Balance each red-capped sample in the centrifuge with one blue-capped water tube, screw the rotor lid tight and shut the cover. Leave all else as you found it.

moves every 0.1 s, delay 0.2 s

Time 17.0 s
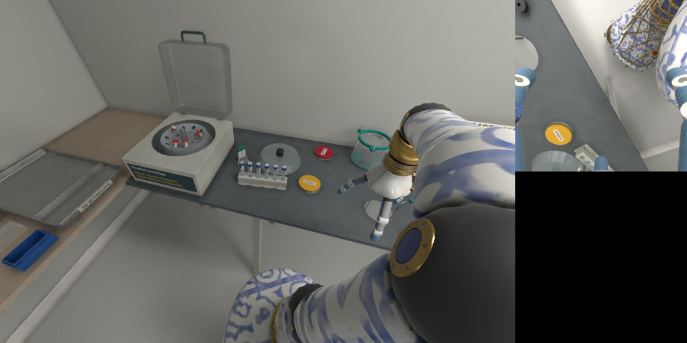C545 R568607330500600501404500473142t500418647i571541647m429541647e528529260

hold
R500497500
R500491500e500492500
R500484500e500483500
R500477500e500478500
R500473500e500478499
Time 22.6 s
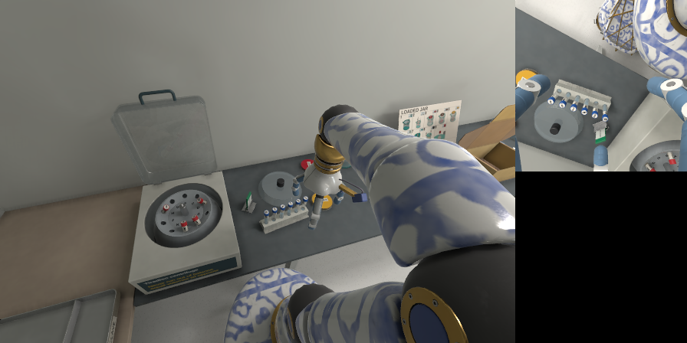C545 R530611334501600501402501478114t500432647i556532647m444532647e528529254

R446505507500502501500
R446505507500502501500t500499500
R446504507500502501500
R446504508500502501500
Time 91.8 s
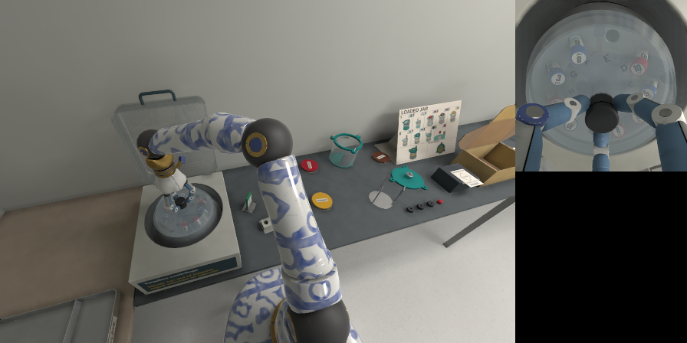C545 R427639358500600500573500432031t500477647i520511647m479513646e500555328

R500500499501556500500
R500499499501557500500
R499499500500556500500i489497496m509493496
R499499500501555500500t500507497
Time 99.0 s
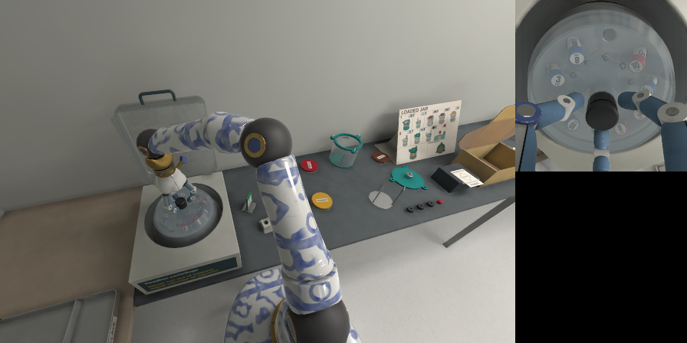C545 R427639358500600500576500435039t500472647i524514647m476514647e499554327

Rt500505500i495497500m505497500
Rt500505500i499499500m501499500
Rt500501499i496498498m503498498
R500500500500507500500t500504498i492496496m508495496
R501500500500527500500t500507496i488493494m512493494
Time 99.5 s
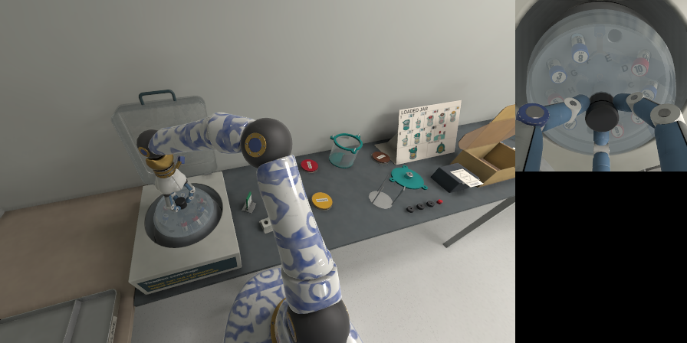C545 R427640358500600500578500438030t500478647i521511648m480512648e499555328

R500500500501545500500t500509496i487493494m513492494
R500500500501554500500i486495495
R500499500501556500500
R500499500501556501500
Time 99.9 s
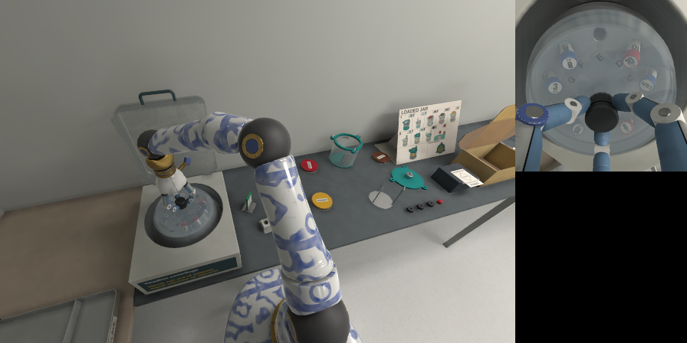C545 R427640358500600500553500415028t500479646i520510647m481512647e498553326

R500499500501556500500t500508497i486496494
R500500500500556500500
R500500500500556500500
R500499500501556500500
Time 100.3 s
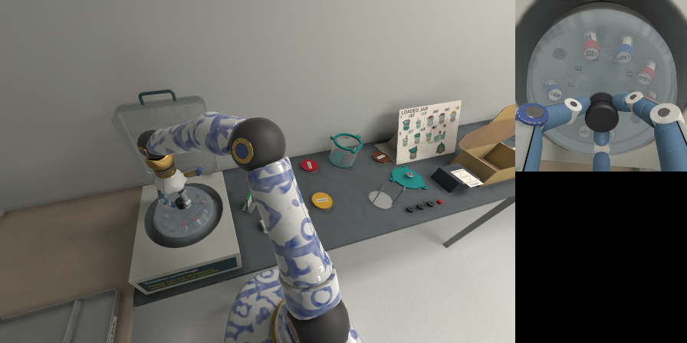C545 R427640358500600500476500403028t500479646i520510647m481512647e495551321

R500499500501556500500
R500499501501556500500
R500499501501555500500
R500500501501555500500
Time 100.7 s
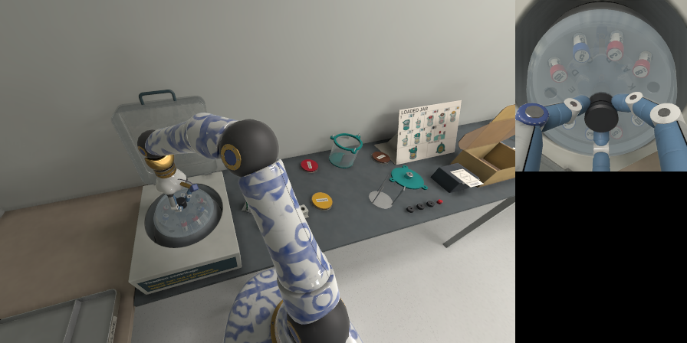C545 R427640358500600500413500450028t500478646i520510647m481511647e491549317

R500500501501556500500
R500499501501556500500
R500499501501556500500
R500499501501556500500i486497495m511492495
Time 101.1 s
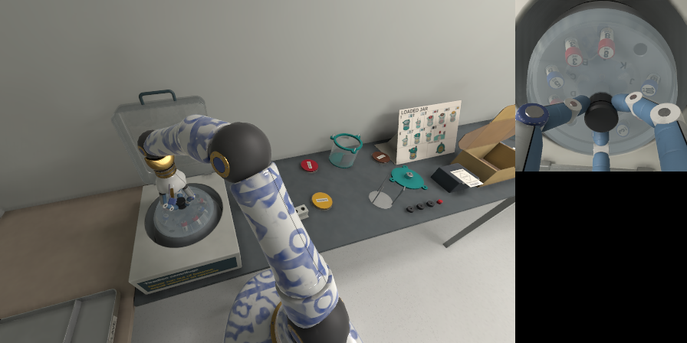C545 R427640358500600500404500527028t500478646i520510646m481511647e488548313

R500499501501556500500
R501500501501556500500
R501500501501556500500
R501499501501556500500
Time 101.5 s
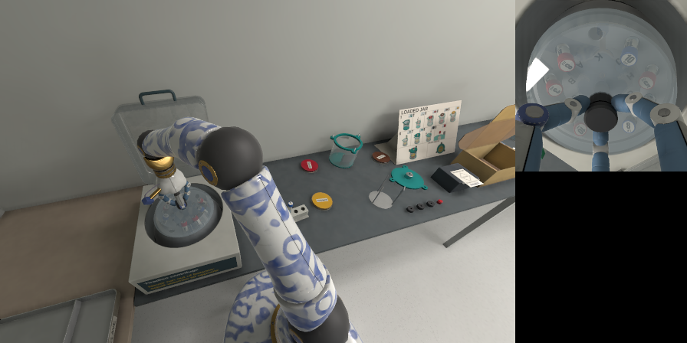C545 R427640358500600500453500588028t500478646i519510646m480510647e485548309

R501500501501556500500m513494494
R501500501501555500500
R502499501501556500500
R501499501501556500500
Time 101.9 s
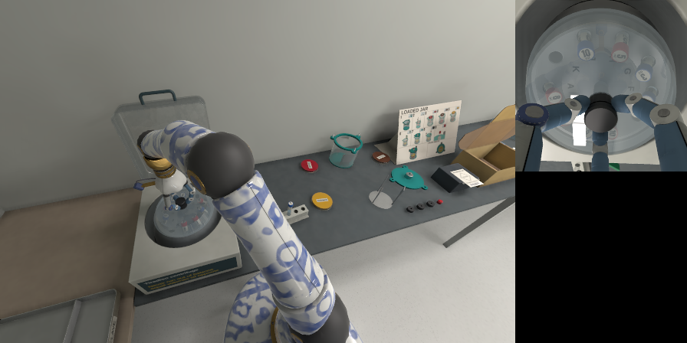C545 R427640358500600500531500595028t500478646i519510647m480510647e481547306

R501500501501556500500
R501499500501556500500
R501499500501556500500
R501500500501556500500
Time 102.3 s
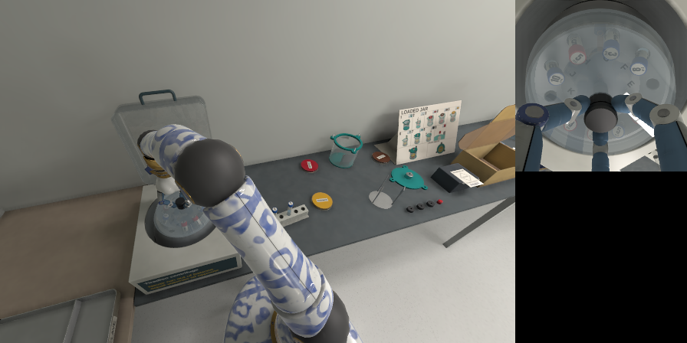C545 R427640358500600500590500544028t500478646i518510647m480510647e478548302

R501499500501556500500
R501499500501556500500
R501499500500549500500t500506498i492498497m509496497
R501498500500529500500t500501499i498499499m502499499
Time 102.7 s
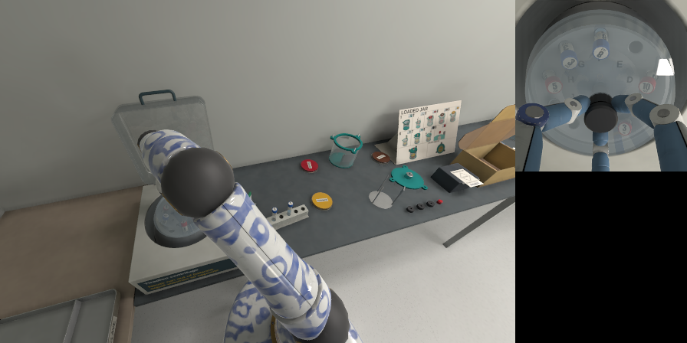C545 R427640358500600500594500465028t500478646i518511647m480511647e474549299

Rt500499500i501500500m499500500
Rt500498500i501500500m499501500
Rt500498500i502501500m499501500
Rt500498500i502501500m499501500
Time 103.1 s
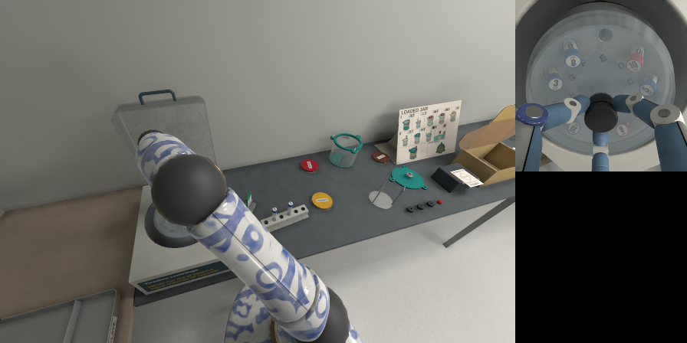C545 R427640358500600500569500427030t500477646i519511647m478511647e472550297

Rt500495500i506503500m495503499
Rt500495500m496503499
Rm497502499
Rm500501500
R500500500500493500500
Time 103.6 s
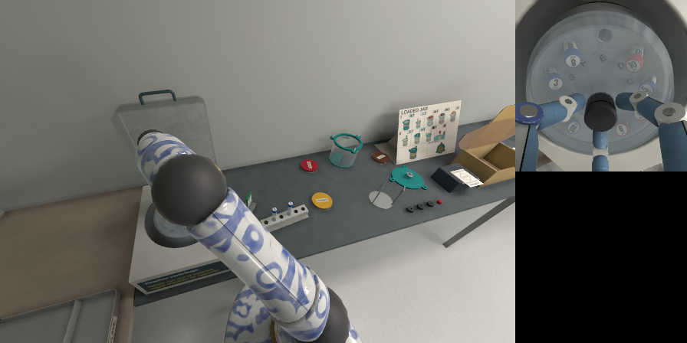C545 R427640358500600500569500428040t500472647i524513647m475514647e472550297

R500500500500473500500
R500500500500455500500
R500499500499446500500
R500499500499444500500
